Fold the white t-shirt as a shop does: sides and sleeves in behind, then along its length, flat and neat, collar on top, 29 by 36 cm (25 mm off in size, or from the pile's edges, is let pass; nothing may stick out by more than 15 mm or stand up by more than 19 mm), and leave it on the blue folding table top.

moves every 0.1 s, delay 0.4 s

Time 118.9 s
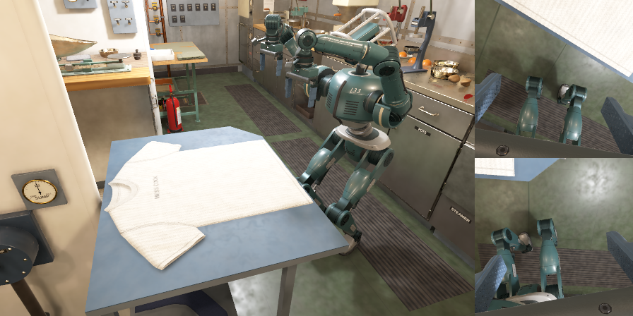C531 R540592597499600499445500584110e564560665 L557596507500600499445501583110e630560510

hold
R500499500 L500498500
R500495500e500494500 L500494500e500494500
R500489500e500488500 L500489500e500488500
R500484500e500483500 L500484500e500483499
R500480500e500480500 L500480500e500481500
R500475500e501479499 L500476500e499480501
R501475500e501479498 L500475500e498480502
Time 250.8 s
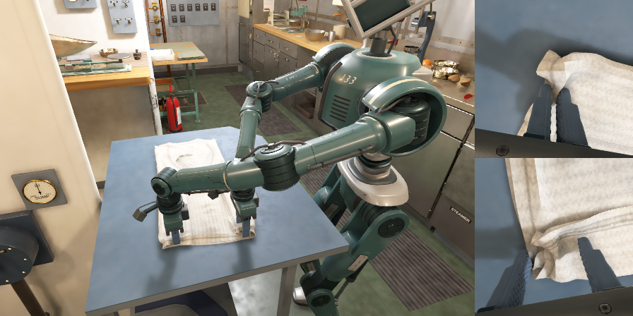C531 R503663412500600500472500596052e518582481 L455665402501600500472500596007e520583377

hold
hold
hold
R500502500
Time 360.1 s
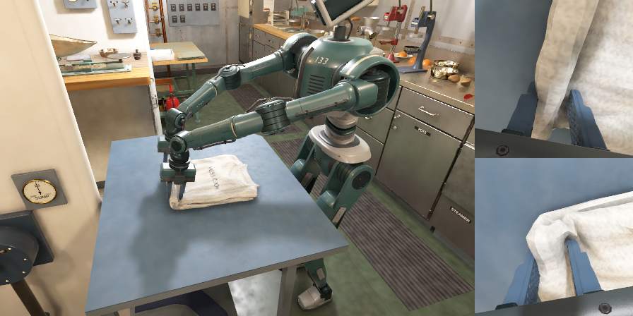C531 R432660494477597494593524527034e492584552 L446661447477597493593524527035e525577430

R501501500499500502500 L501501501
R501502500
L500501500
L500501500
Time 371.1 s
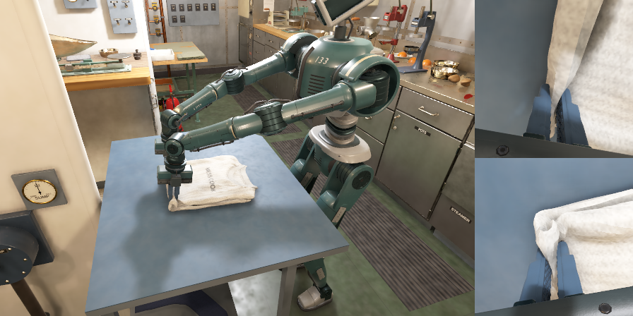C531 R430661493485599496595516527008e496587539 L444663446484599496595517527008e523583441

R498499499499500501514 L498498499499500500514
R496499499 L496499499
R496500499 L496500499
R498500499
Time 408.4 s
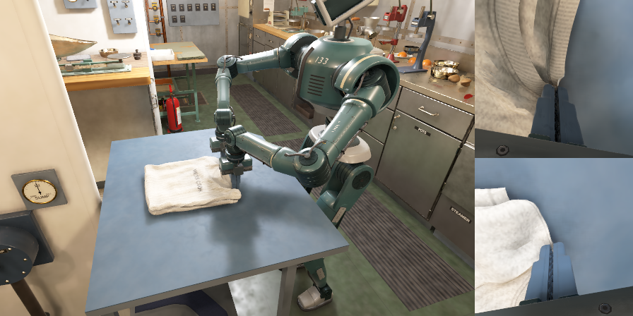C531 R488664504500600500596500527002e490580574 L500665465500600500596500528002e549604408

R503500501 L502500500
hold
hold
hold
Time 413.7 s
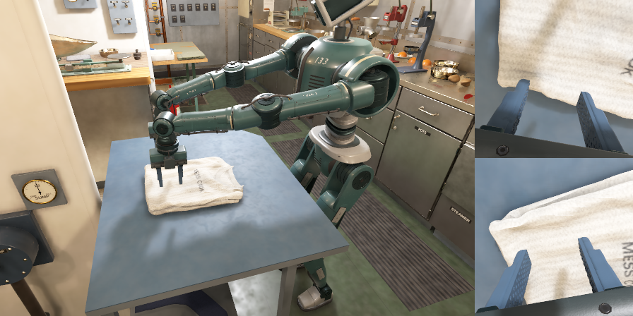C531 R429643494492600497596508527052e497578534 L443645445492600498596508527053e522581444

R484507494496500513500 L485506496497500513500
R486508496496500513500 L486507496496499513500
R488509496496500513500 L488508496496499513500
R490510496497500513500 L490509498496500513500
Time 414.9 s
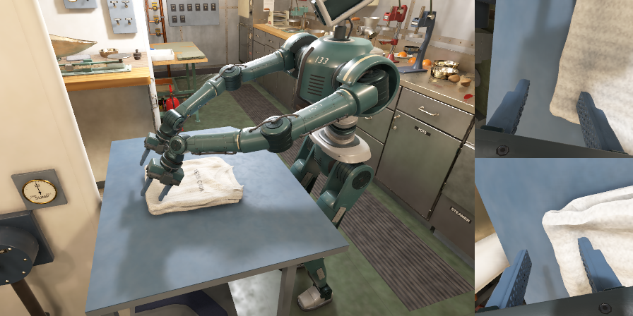C531 R412656488447583485580555523052e495586543 L427657441447583485580555523053e527593434

hold
hold
R502504500500500499500 L502503500500500499500
R505504501500500498500 L504503501500500498500
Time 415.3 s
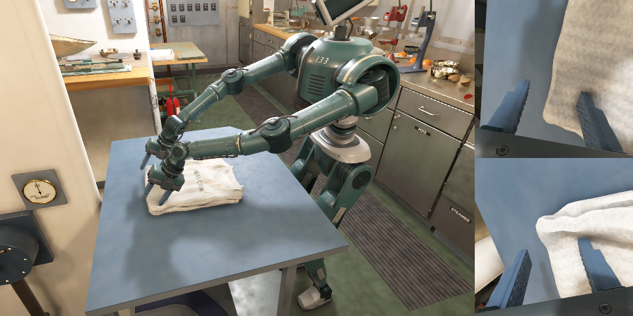C531 R412659488446582484579557523052e496587541 L427660441445582484579557523052e528594436

R508505502501500497500 L508504502501500497500
R511506503501500496500 L511504503501500496500
R515506504502500494500 L513505503501500494500
R517507505502500493500 L515506504502500494500
R517507505502500494500 L516505504502500494500
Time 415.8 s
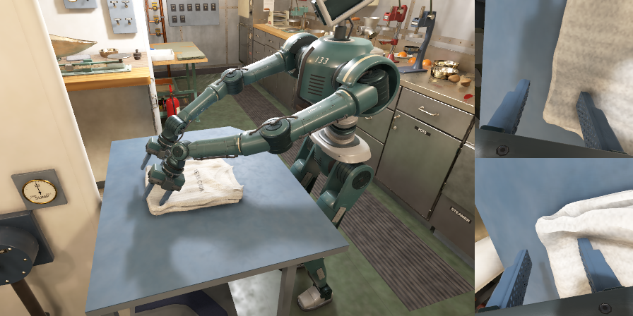C531 R413659488447583484580555523052e495586543 L428660442447583485580556523052e528594434

R517507505502500494500 L516505504502500493500
R518507505502500493500 L516506504502500493500
R518507505502500493500 L516506504501500494500
R518507505502500493500 L517505504501500494500
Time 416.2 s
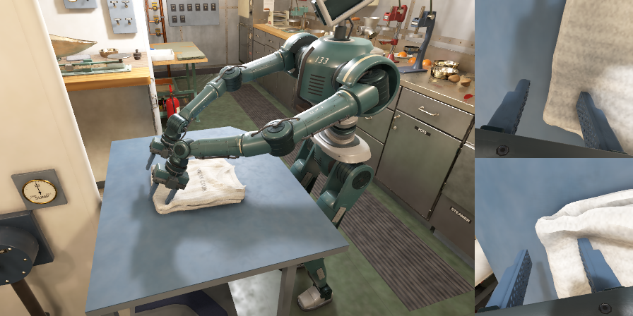C531 R419660489453587486584549524051e493584548 L434661443453587487584549524052e530594430

R518507505502500493500 L517505504502500493500
R518507506502500494500 L517505504502500493500
R518507506502500494500e498495507 L517505504501500494500
R518507506502500493500 L517505504502500494500
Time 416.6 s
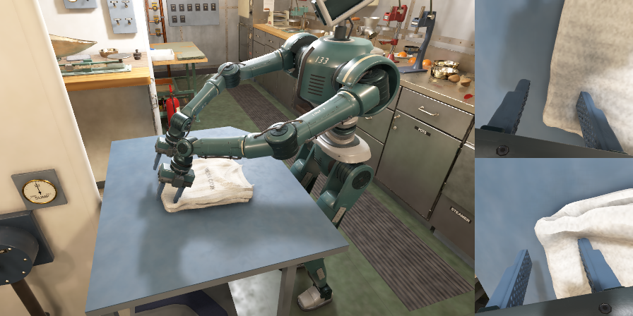C531 R426660491460591488587541525051e492582552 L440662445460591488587542525052e531595426

R517507505502500493500 L516505504502500493500
R516506505502500494500 L515505504501500494500
R515506504502500495500 L513504504501500495500
R511506504502500496500 L511504502501500496500
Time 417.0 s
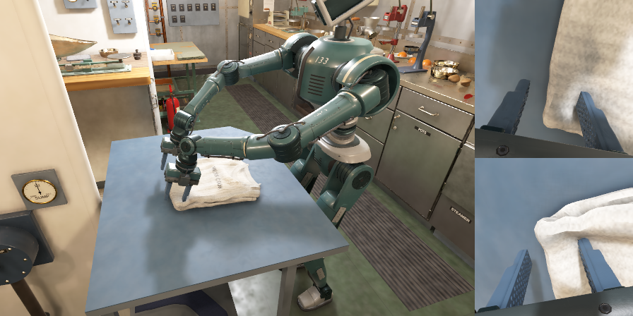C531 R433661493468594490591533526052e491580555 L447663447468594491591533526052e533595423

R508505503501500497500 L507504502501500497500
R505505502 L504504501
hold
hold
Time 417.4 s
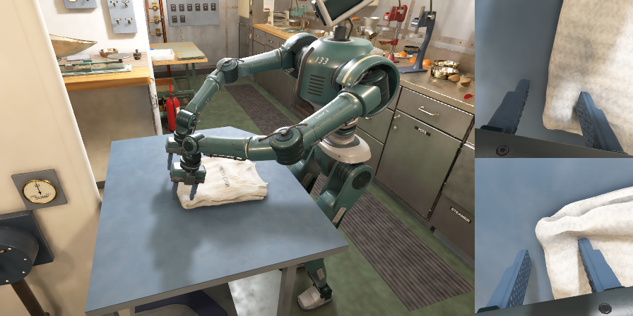C531 R439662495476597493593525527052e490580557 L453663449475597493593526527052e534595422

hold
hold
hold
R502505502502500495500 L502503499501500495500
R503505502503500492496 L502503499502500491496
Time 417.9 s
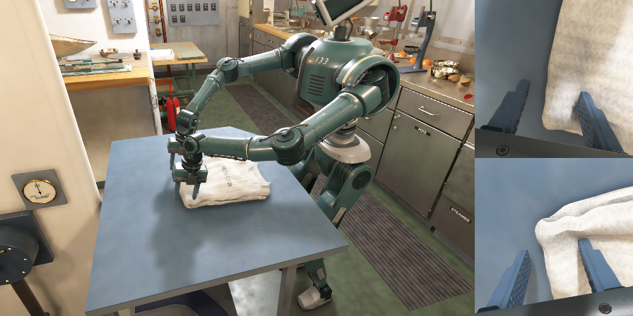C531 R440662495477597493593524527052e490580557 L454664449477597494593524527052e534595422

R503504502 L502502500
R504503501501499499492 L502500501500500499496
R504503501 L503500500499500501500
R503503501500500501488 L502501500499500502496
R503503502500500502500 L502501500500500502500
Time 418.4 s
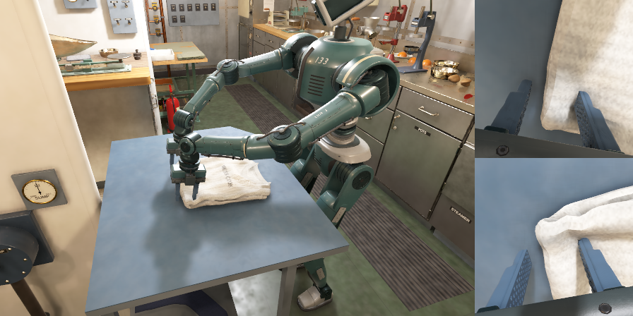C531 R441663496484599495595517527052e491581555 L455664449485599495595516528048e532595424

R502502502499500502492 L502501500500500502496
R502502501499500502500 L502501501499500502500
R502502501500500503496 L502501501499500502496
R503502502500500503500 L502501500499500503500
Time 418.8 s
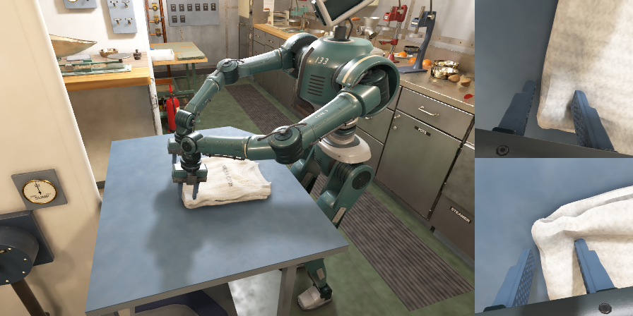C531 R442663496482598495594518528040e490580556 L456664449482598495594518528040e533595422

R503502502499500503496 L502500500499500503496
R503503502499500503500 L502501501499500503500
R502502501499500504496 L501501501499500504496
R502502501499500504500 L502501500499500504500
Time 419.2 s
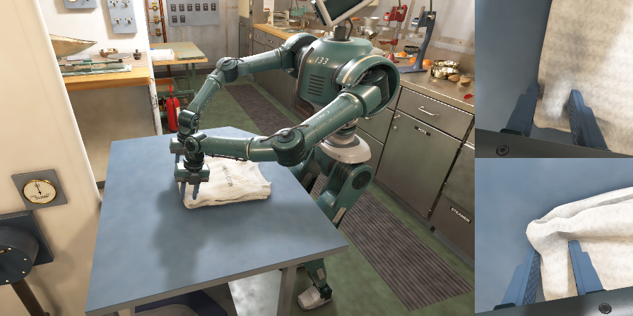C531 R443662496479598494594522527032e490579559 L457664450478597493594523527032e535596420

R502502502499500505496 L502500500499500505496
R503503502499500505500 L502500500499500505500
R503502501499500504496 L502500501499500504496
R503502501 L502501501499500502500
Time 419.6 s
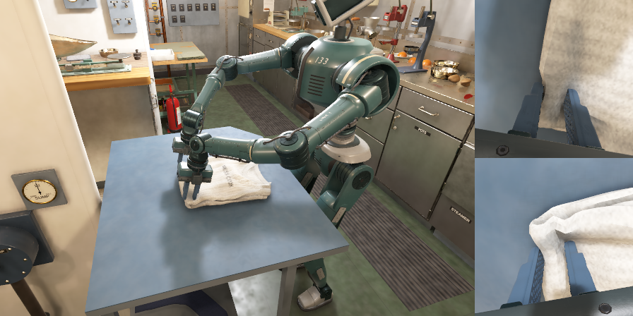C531 R444662497473596492592528527024e490578562 L458664450473596492592528527024e537596417

R502502502500500500492 L502501500500500500492
R503501502501500500492 L502500500500500500492
R504500502 L503499501
hold
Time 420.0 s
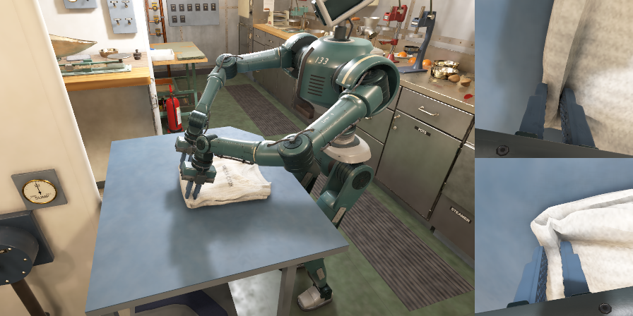C531 R445662497467594490590534527016e489577564 L459664450467594490590534526016e539597415

hold
hold
hold
hold
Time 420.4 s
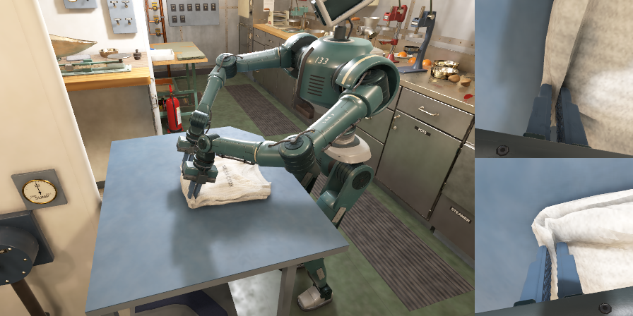C531 R446662497467594491590534527008e489576564 L460663451467594490590534526008e539597414

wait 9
L500500500
R500498500 L500497500
R500494500499501500500 L500494500
R500489500 L500490500
R501485500 L501486500
R501482500 L501482500
R501480500 L501480500500500499500e498487495
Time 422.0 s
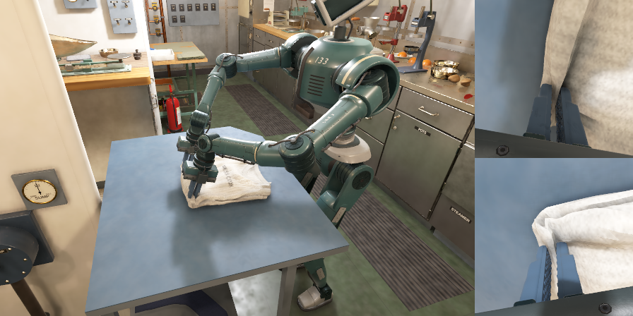C531 R446662497467594491590534527008e489576565 L460663451467594490590534526007e539596414

R502479501500500499500 L502480501
R502479500500500498500 L502480501501500498500
R503480501501500498500 L503480501
R503480501501500498500 L503480501500500498500
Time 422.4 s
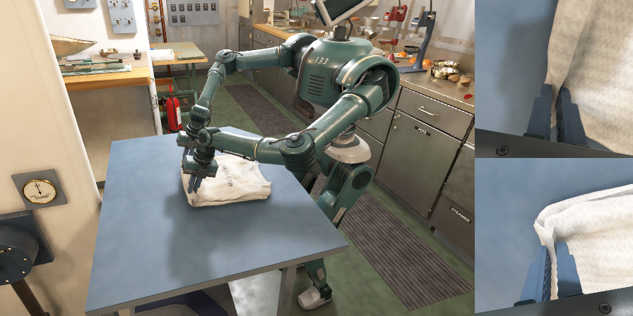C531 R447655497467594490590534526008e489571567 L461656451468594490590534526007e539593412

R502482501 L503482501
R502484501500500499500 L503483501501501499500
R502488500500500499500 L502488500
R502492500500500499500 L501492500500500499500
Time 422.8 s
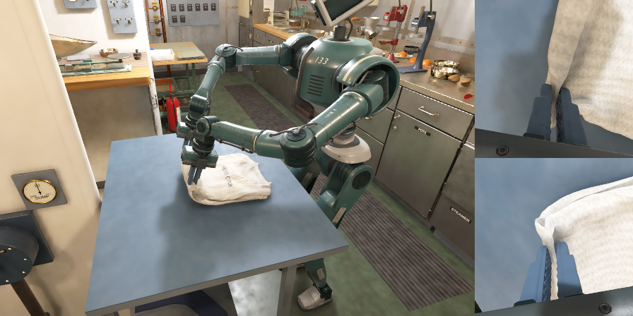C531 R448645498470595491591532526008e489566569 L462647451470595491591531527007e538589411

R501496501
hold
L500500500
hold
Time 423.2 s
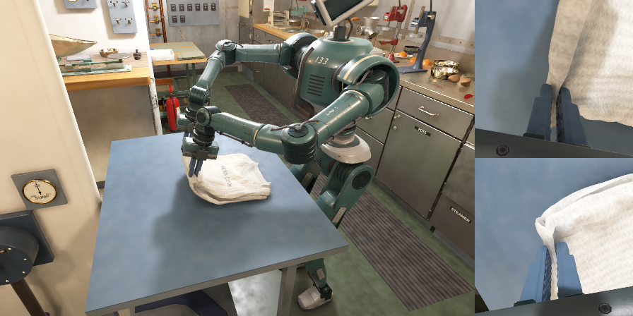C531 R449639498471595491592530526008e489564570 L463641451471596492592530526007e538586410

hold
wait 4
R500499500 L500499500
R501495500 L502495501
R503490500501500499500 L503490501500500499500
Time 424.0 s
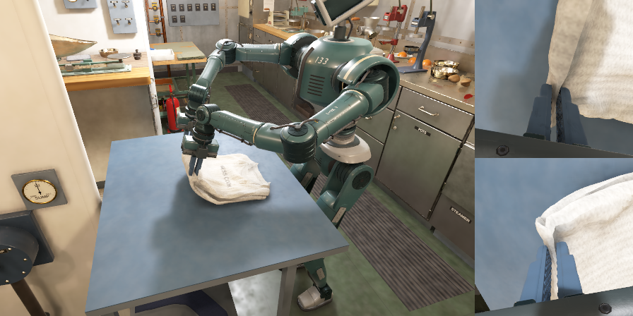C531 R449638498472596491592530526008e489563571 L463640451472596492592529526007e538586410

R505483501501500498500 L505483501501500498500
R507478502501500498500e501485502 L508478502501500498500
R509473502501500497500 L510474503501500497500
R512471503501500497500 L511471503501500497500
R513471503501500497500 L512471503501500497500
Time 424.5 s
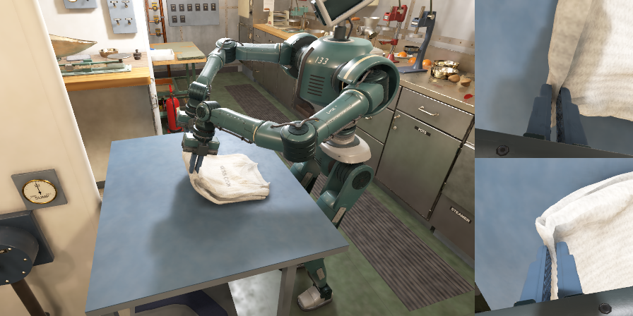C531 R451634498473596492592528527008e489561571 L464636452473596492592528526007e538584409

R513471503501500496500 L514470504501500497500
R513471503501500496500 L514471504501500497500
R515472504501500497500 L514472504500500497500
R516473504501500497500 L516473504500500497500
